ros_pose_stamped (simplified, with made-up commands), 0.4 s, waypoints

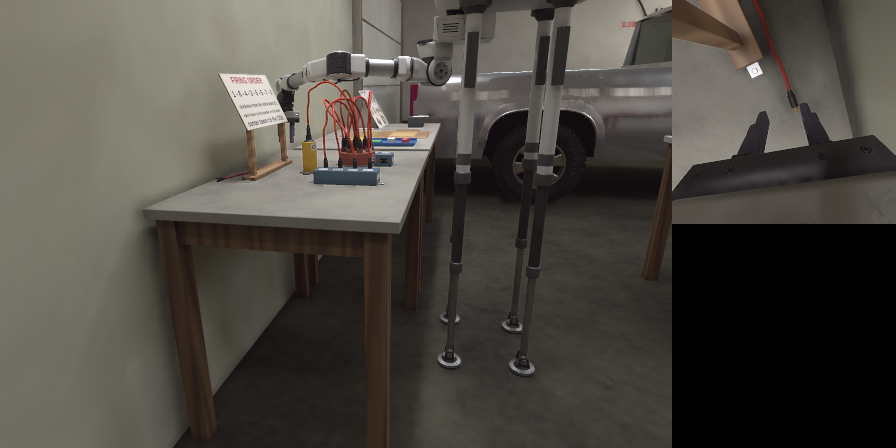R 854 -21 886, 1 8 -100, 98 -18 0, 44. Base. Camera 158 1725 1102, 25 -92 -31, -97 -26 -3
pose: {position: {x: 0.8541, y: -0.0212, z: 0.8860}, orientation: {x: -0.768, y: -0.638, z: -0.032, w: 0.027}}
gripper: {position: 0.0439}
base: {forward: 0.0000, left: 0.0000, turn_left: 0.000}

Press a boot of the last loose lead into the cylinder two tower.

pose: {position: {x: 0.8630, y: -0.0219, z: 0.8513}, orientation: {x: -0.730, y: -0.681, z: -0.034, w: 0.031}}
base: {forward: -0.0001, left: 0.0003, turn_left: 0.000}
